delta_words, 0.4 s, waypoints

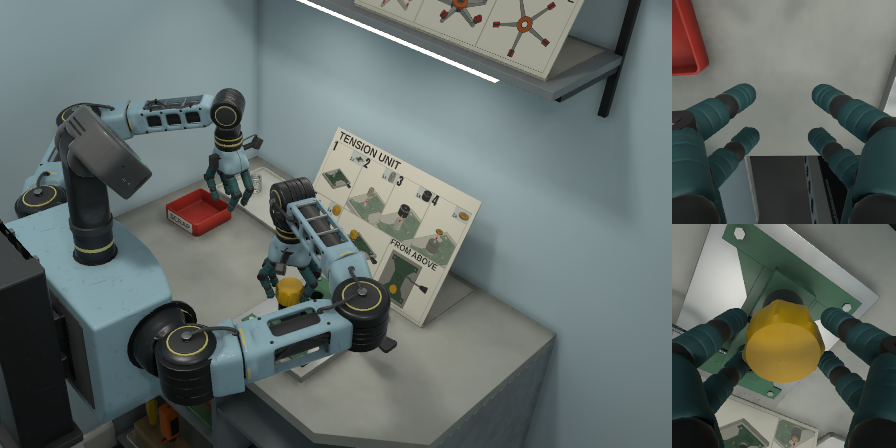R -30 1038 1234, 0 100 0, -98 0 19, 50, tips 19 -33 131, 19 33 131, -19 33 131, -19 -33 131. L -177 998 1494, 0 100 0, 70 0 -71, 38, tips 19 27 131, 19 -27 131, -19 -27 131, -19 27 131. Base. Camera 1954, 3 58 82, 100 -6 0

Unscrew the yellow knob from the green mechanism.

R down 1 cw 8 close 21t500512498i500481496m500482496r500518496 L right 0 tipaway 0 open 1t500500500i500501501m500501501r500499501 B500500500
